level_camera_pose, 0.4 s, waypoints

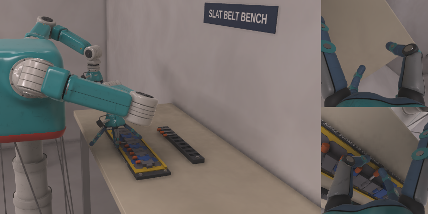R -157 554 1337, 8 100 -5, -26 7 96, 27, tips 0 -20 123, 96 0 109, 0 20 123, -96 0 109. L -317 479 1776, 1 100 0, -93 1 -36, 62, tips 0 37 123, 97 0 108, 0 -38 123, -96 0 108. Base. Camera 586, 1 29 96, 100 -3 0
R461638584508600495474507596027t500500500i500500500m500500500r500500500 L421620694501600500407501464062t500500500i500500500m500500500r500500500 B500500500

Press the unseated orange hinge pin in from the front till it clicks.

R468639587509600496474506596028m500501500 L421620694501600500407500464062
